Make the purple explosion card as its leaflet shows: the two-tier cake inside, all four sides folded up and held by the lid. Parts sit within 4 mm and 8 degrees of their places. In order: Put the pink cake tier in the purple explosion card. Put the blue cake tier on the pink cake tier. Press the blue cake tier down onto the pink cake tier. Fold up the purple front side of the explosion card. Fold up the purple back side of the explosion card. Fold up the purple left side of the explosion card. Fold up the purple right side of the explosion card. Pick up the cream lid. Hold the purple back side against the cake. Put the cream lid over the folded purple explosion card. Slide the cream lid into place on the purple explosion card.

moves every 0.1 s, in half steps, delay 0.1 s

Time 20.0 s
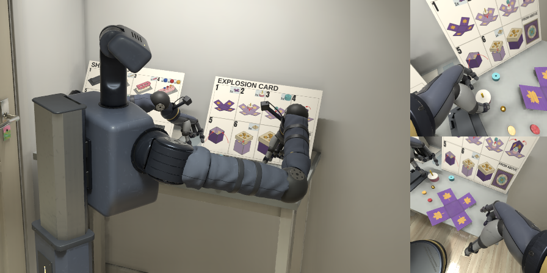C521 R560697717458590494531521593072t515488623i515606624m506544574r490540566l479539560e564673622 L501711784536591478449500414045t515494624i515412625m506457575r490460566l478461559e391682767

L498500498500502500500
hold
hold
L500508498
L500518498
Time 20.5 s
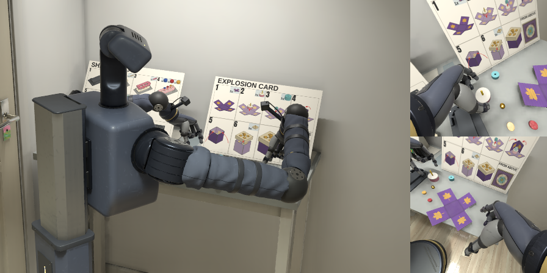C521 R560697717458590494531521593072t515488623i515606624m506544574r490540566l479539560e564673622 L501711784536591478448500414045t515494624i515412625m506457575r490460566l478461559e391682767

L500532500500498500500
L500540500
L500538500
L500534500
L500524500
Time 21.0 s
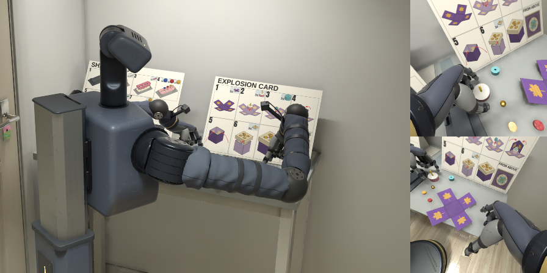C521 R560697717458590494531521593072t515488623i515606624m506544574r490540566l479539560e564673622 L501720784536591478449500414045t515494624i515412625m506457575r490460566l478461559e390685765

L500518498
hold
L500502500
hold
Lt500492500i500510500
